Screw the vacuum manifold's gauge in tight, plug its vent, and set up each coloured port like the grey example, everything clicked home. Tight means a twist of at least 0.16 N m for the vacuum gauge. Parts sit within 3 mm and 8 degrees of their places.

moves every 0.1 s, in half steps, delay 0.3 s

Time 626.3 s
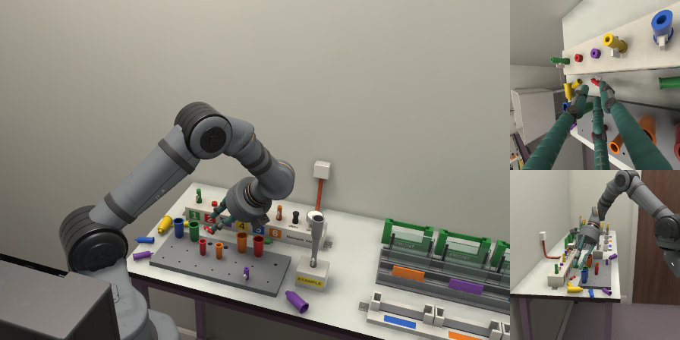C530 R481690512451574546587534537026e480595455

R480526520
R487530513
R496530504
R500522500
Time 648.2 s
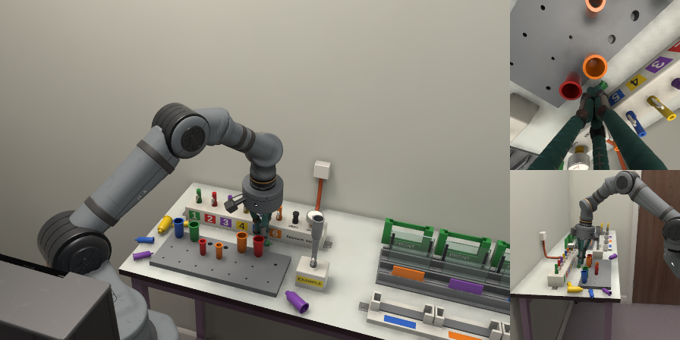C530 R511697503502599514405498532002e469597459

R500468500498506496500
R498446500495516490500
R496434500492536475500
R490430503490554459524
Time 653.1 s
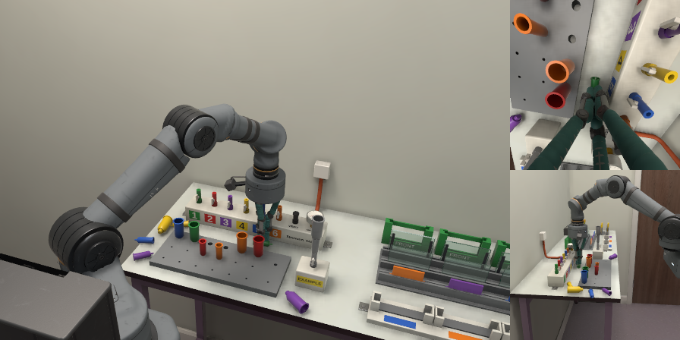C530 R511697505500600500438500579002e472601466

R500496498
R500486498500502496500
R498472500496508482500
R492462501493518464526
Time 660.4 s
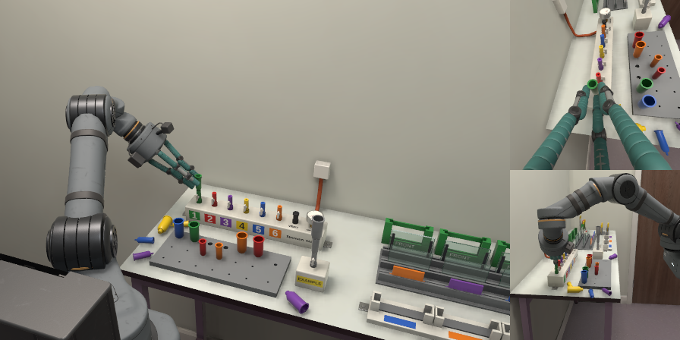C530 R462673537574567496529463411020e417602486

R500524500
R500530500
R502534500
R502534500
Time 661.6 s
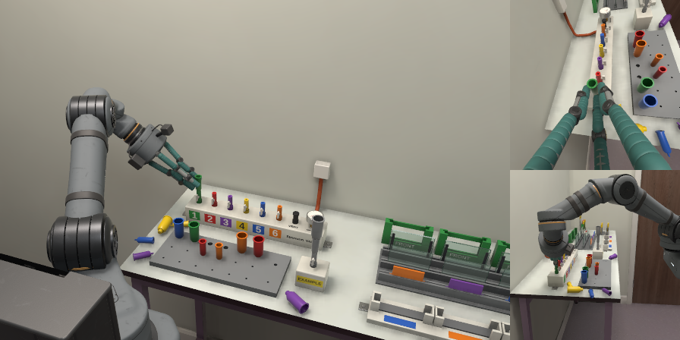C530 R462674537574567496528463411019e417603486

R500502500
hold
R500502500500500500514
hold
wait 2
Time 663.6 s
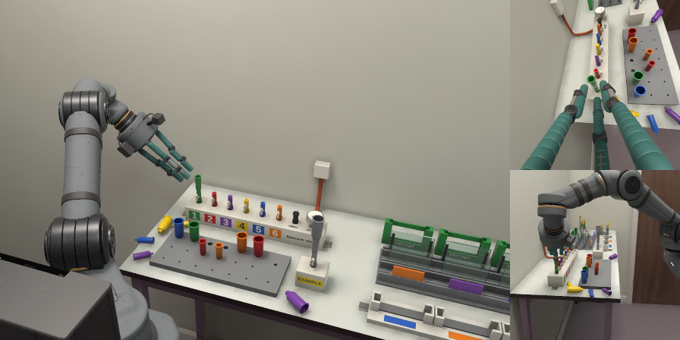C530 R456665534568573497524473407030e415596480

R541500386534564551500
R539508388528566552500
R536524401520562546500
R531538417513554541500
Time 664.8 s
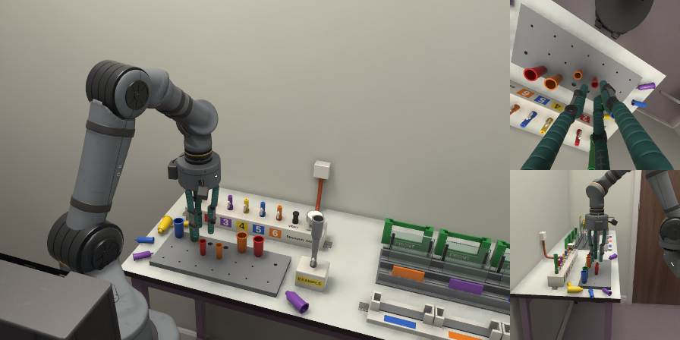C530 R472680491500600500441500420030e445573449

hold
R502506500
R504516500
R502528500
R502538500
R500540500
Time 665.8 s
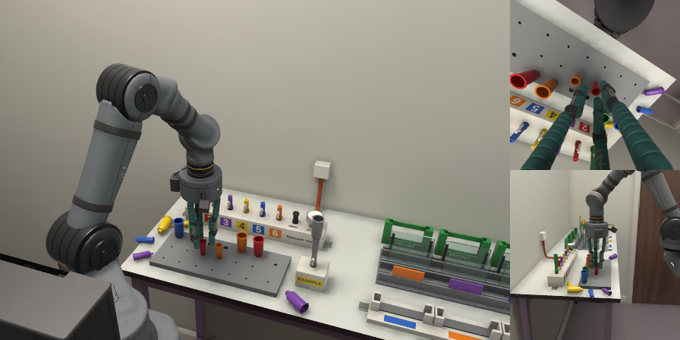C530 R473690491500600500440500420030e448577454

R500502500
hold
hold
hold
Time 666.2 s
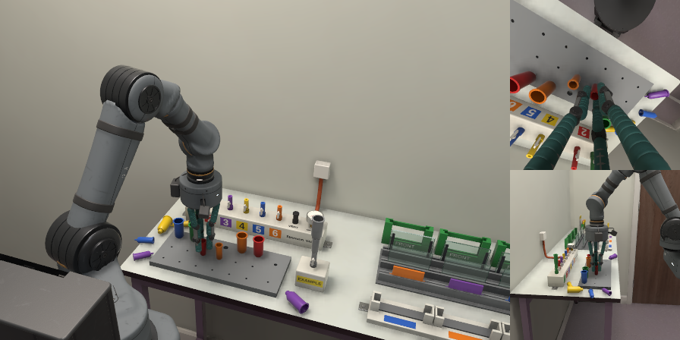C530 R473691491500600500440500420017e449577455

hold
R500496500
R500488502
R500470502
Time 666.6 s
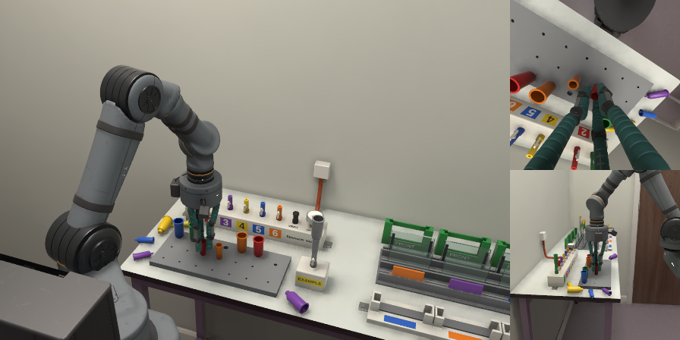C530 R473691491500600500440500420017e448577455

R500450502500498500500
R501424512500492500500
R502410524500488500500
R506416544500486500500e494496501
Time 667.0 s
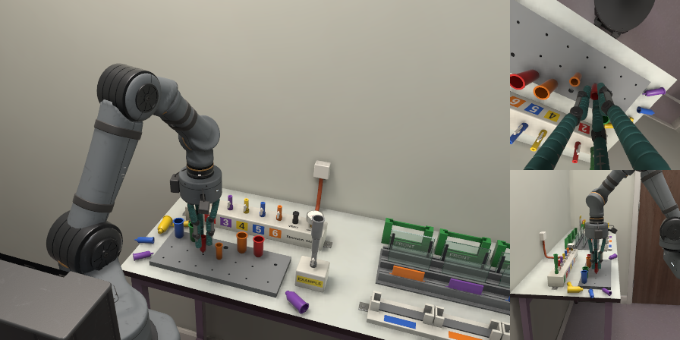C530 R473685491500600500441500419017e447575452

R507430562498486502500e508510525
R509452584498484502500
R513472603500482500500
R514490615502482500500
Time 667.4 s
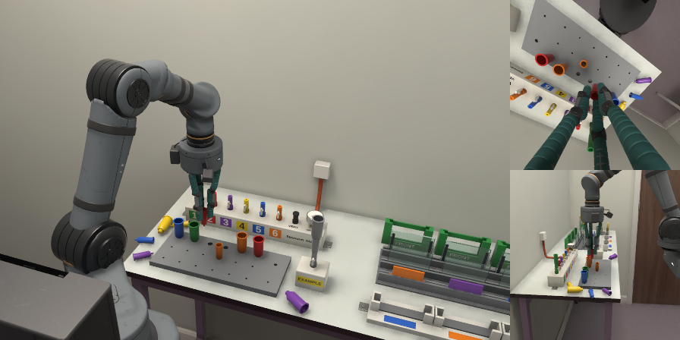C530 R474667499500600500449500414017e445574452

R512500619502484502500
R511504603502488502500
R509508578504492500500
R504510544
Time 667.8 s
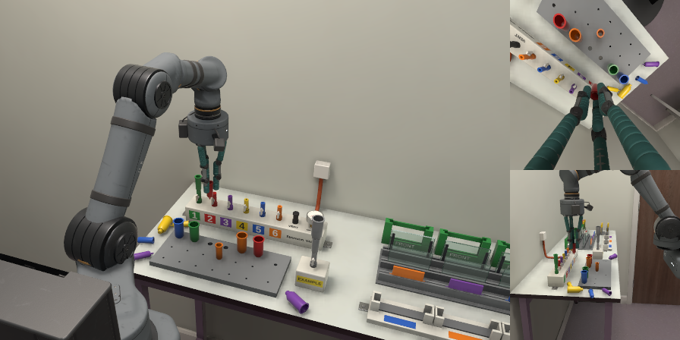C530 R476663522500600498460499408017e454583469

R502512518504498500500
hold
hold
hold
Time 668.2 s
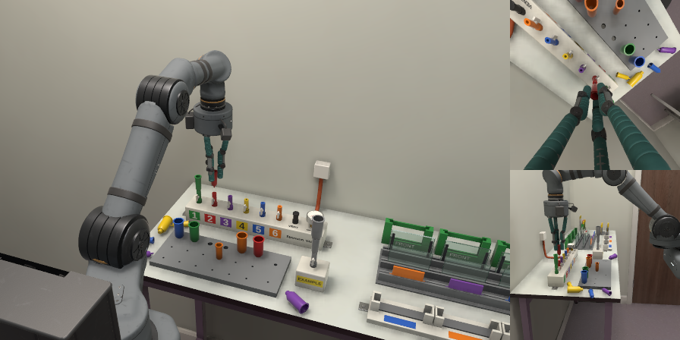C530 R477665533500600500464500407017e458589477

hold
R498508500
R496514498502500498500
R498516498
R500514500
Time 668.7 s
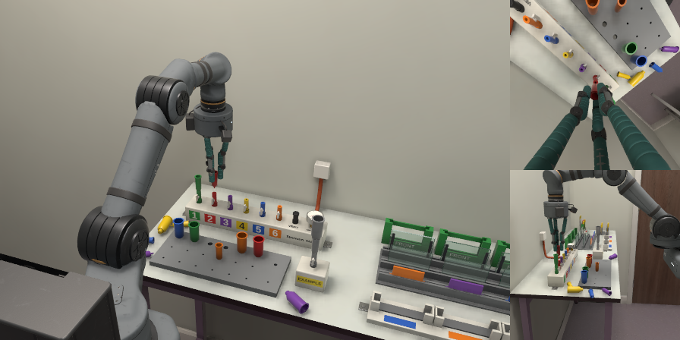C530 R477666533500600500464500407017e458589477

R500516500
R500516500
R500516500
R500514500
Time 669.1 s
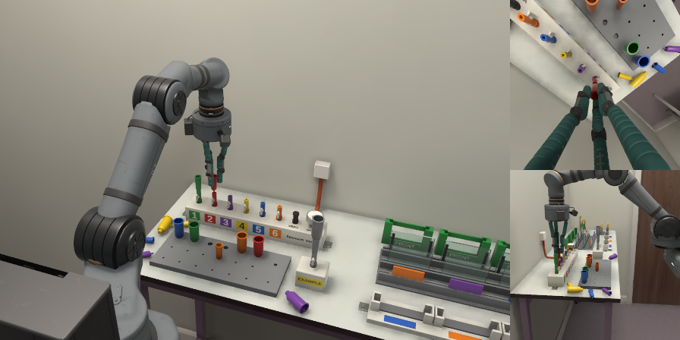C530 R477670533501600501464501407017e456589477

R500516500
R500522500
R500528500
R500534500
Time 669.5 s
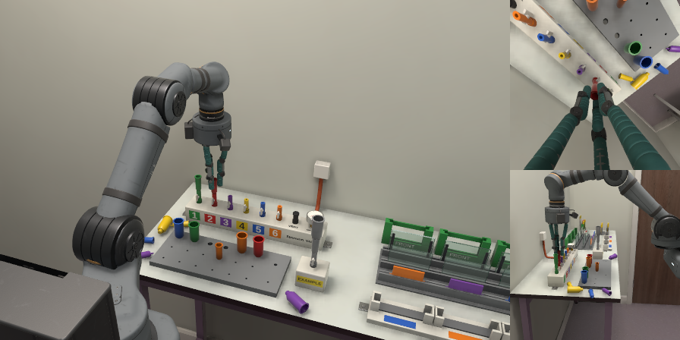C530 R477671533501600502464502407017e456589477

R500534500
R500532502
R500520502
R500510502
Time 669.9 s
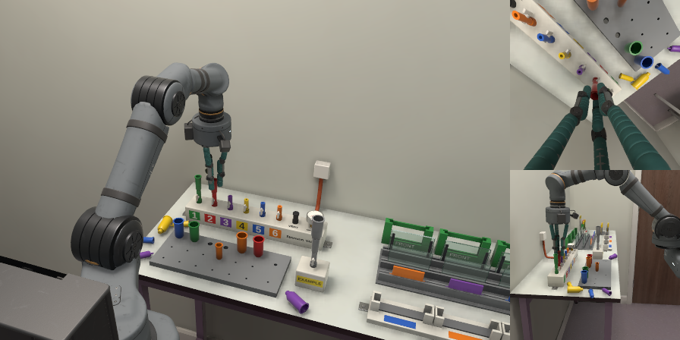C530 R477671533502600503464503407017e456589477

R500504500
R500500500
hold
hold
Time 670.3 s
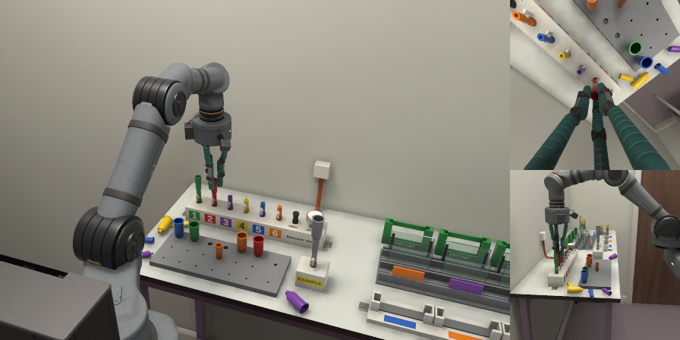C530 R477671533501600501464502407017e456589477

R500498500
hold
hold
R500500500
R500502500502500500513
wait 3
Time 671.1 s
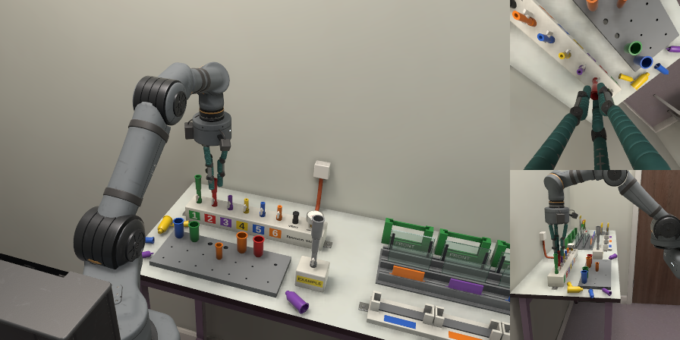C530 R477671533501600501464502407017e456589477

hold
hold
R500494500
R500484500
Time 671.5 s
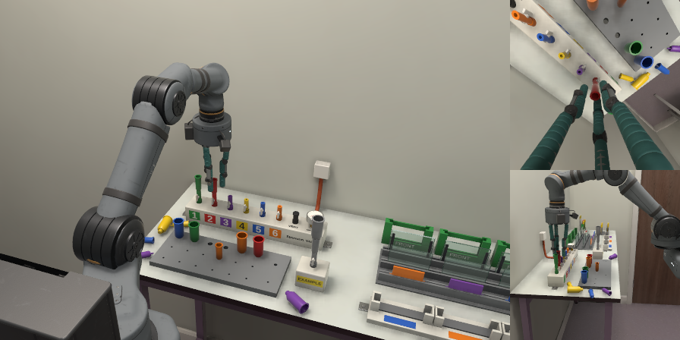C530 R477672533501600502464502407030e456589476

R498470500
R496458496
R483458483501498494500
R465466467505496486500e436462451
R437476443508492473500
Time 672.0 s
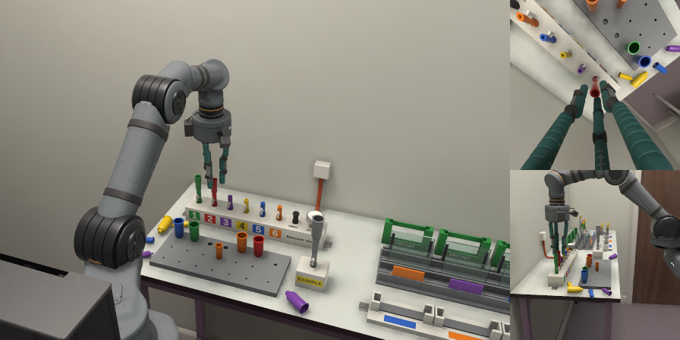C530 R476667533501600502464502407030e456587475

R415484421511490461505
R404494410514490451500
R404502408516488447500
R408514413514488447496
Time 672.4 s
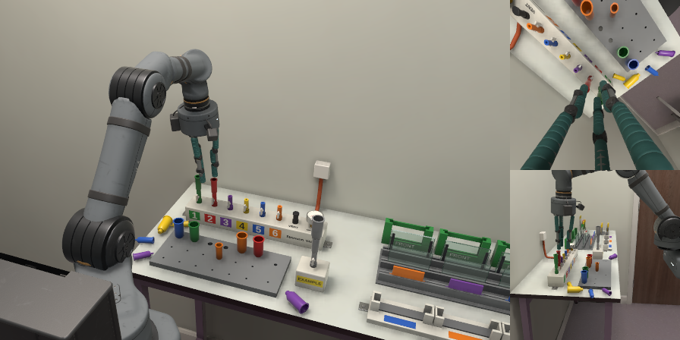C530 R467660524515599508469512406030e436576459

R417530421510490447500
R432548433508492451500
R443566447508492455500
R457584462507492459500
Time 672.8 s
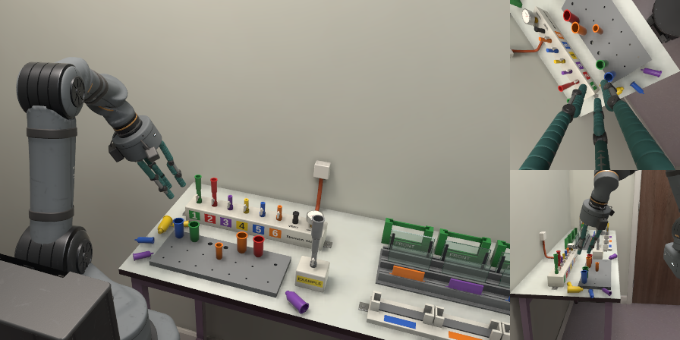C530 R447662505548585522485532407031e410571436

R470592474507494463500
R483578487504496476500e438580551
R492552497503498488500
R500524496502500496500
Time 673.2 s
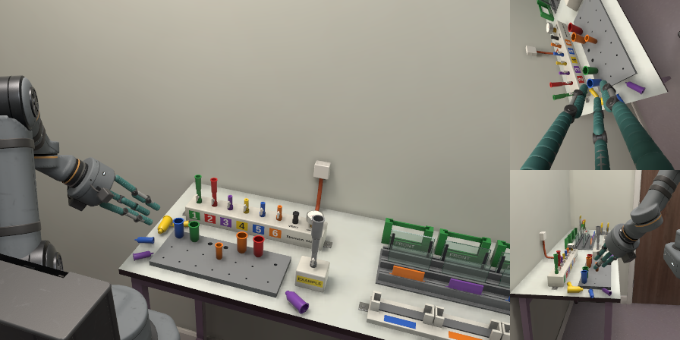C530 R436677495571564530503540409031e392583444

hold
hold
R500500500
R500502500
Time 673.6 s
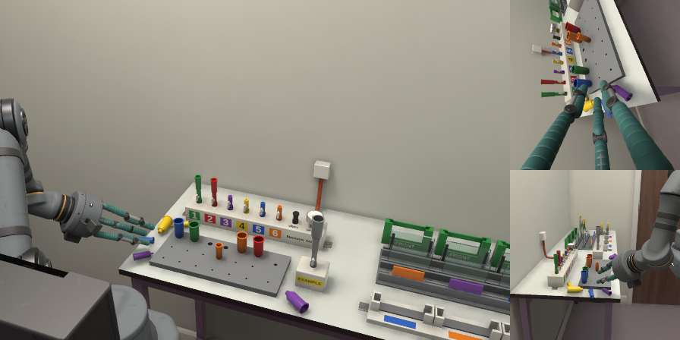C530 R435687494577555532508542410031e387591448

R493506493
R487512485
R482522479500498500500e479514510
R482534481
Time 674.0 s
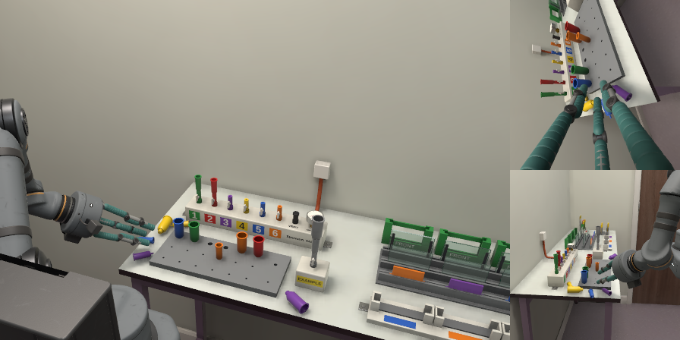C530 R435687494576556532507542410031e387591448

R489540489
R496538494
R500528498
R500518502
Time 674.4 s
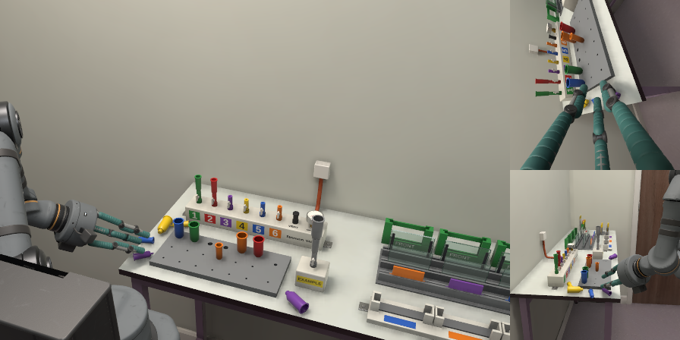C530 R431693490576556533508542410031e382596450

R500508502
hold
R500502500500500500490
R500502500500500500478
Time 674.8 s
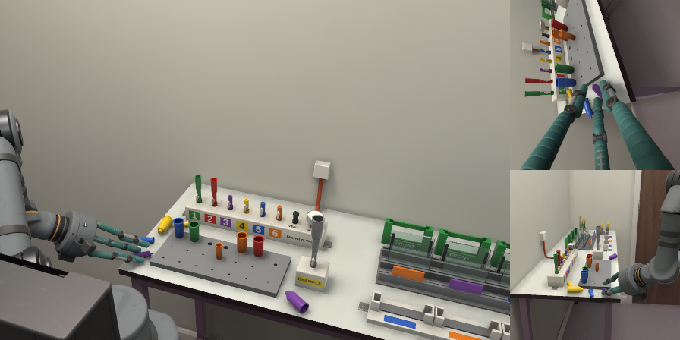C530 R431698490576556533508542410031e381599452

hold
hold
hold
hold
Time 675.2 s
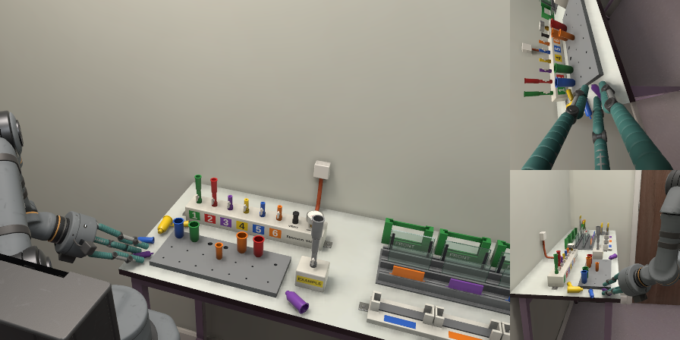C530 R431698490576556533508542410021e381599453

R500502500
hold
R500500500
hold
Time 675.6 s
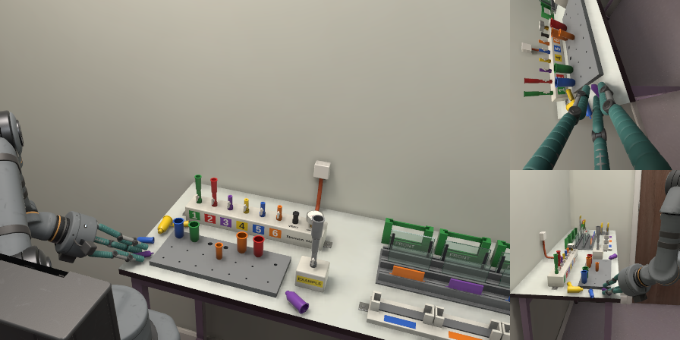C530 R431698490576556533508542410020e381599453

hold
R500494500
R500486500
R500468500502502502500
R502448502511510507500
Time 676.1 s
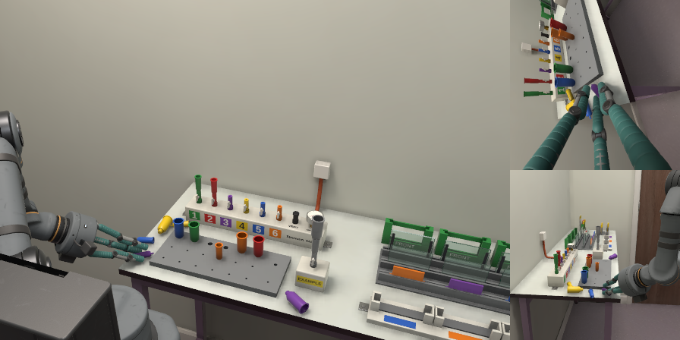C530 R431698490576556533508542410020e381599452

R508426505532528519500
R519412510553548532500
R528414520563560537500
R539426529567566538500
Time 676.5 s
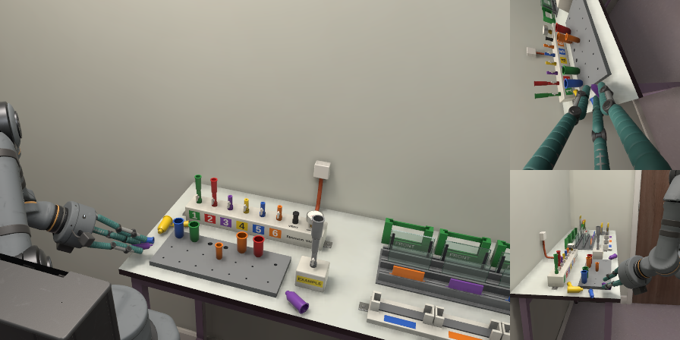C530 R431687490575558532496552415020e386589446

R547444534567568536500
R552458540565568537500
R554470542563570535500
R556480543563572535500
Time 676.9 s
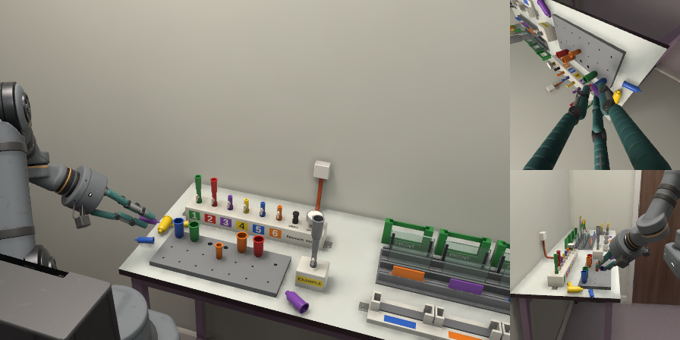C530 R439671496571565527446575461020e397578438

R558488543561574533500e536508519
R558492543561574531500
R558496541559576529500
R560498545559578529500
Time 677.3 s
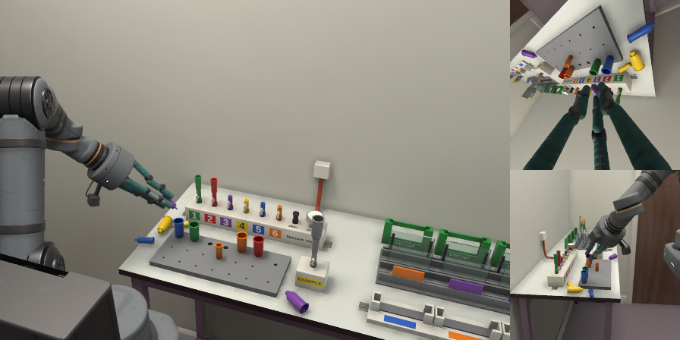C530 R451666505565573522425558531020e406578441

R562500549557580529500
R564500549555582528500
R571500552552584526500
R573500554550582524500
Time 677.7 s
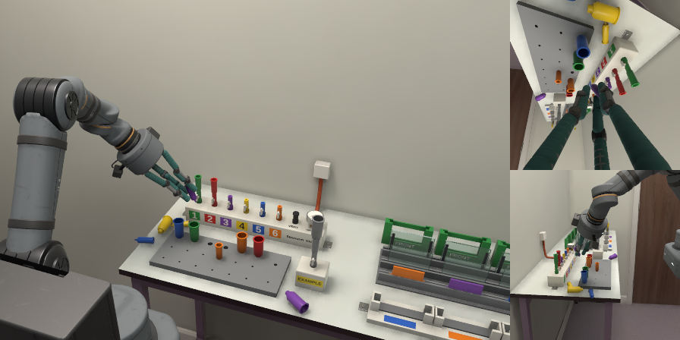C530 R464665514559579517453518586020e415581449

R569504552542570519500
R558506543529552514500
R534508525517528507500
R513510511508510501500
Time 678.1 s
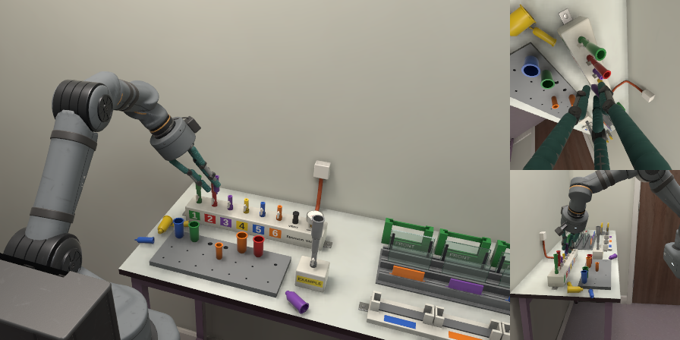C530 R479666526553584511511480597020e427587462

hold
hold
hold
hold
